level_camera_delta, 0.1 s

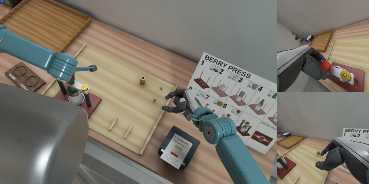R 138 735 403, -71 67 23, 31 0 95, 15, tips 15 25 125, 15 68 126, 7 44 74. L -215 760 517, 0 100 0, 43 0 -90, 36, tips 15 -21 125, 21 -72 126, 4 -72 125. Camera 960, 4 86 51, 100 -5 0

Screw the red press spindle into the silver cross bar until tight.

R500500500500500500501t500500500i500500500m499500500 L499501499500516500484t500497499i500504499m500501500
